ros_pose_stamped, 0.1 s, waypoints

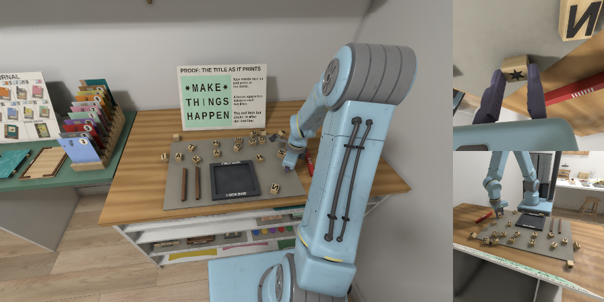R 472 -133 37, 0 0 -100, 82 -57 0, 29. Camera 20 175 621, 68 -8 -72, -12 -99 0
pose: {position: {x: 0.4717, y: -0.1330, z: 0.0374}, orientation: {x: -0.886, y: -0.464, z: -0.001, w: 0.000}}
gripper: {position: 0.0287}

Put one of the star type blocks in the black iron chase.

pose: {position: {x: 0.4717, y: -0.1330, z: 0.0399}, orientation: {x: -0.887, y: -0.461, z: -0.003, w: 0.001}}
gripper: {position: 0.0000}
